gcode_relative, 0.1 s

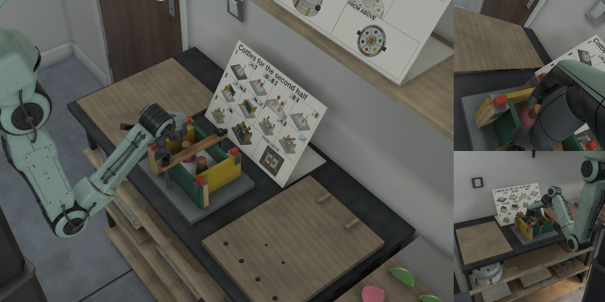R 487 7 156, 2 1 -100, 87 49 2, 30, tips 23 22 149, 20 90 150, 8 52 90, -13 48 79. Camera -315 -942 1434, 51 46 -73, 67 -75 0

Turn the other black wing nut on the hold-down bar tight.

G91 G1 X-3.5 Y-10.5 Z-0.1 A0.0 B0.0 C0.0 S26.2
